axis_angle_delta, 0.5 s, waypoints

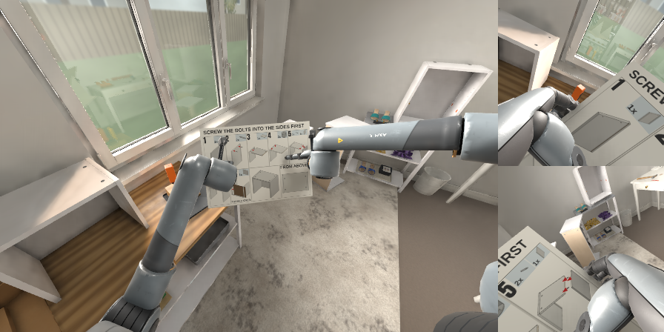R 657 -296 1201, 76 37 -53, 30 -93 -22, 96, tips 17 -11 122, 28 100 125, 6 105 125, -18 105 121. L 660 32 1200, 76 -37 -53, -32 -93 20, 96, tips 17 12 122, 29 -101 125, 6 -105 124, -18 -105 121. Base. Head -9 39. Camera 135 -13 1609, 77 -12 -63, -15 -99 0

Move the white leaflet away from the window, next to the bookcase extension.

right position: 0.0 0.6 0.1; rotation: -0.15 -0.07 0.99 0.7; gripper: 8.2; thumb: 0.0 0.0 0.0; index: -0.1 -1.2 0.3; middle: 0.0 0.1 0.0; ring: 0.0 0.0 0.0
left position: -0.1 -0.6 0.1; rotation: 0.19 -0.17 -0.97 0.8; gripper: 8.3; thumb: 0.0 0.1 0.0; index: -0.1 1.2 0.2; middle: 0.0 0.0 0.0; ring: 0.0 0.0 0.0
base: -0.1 0.0 2.6
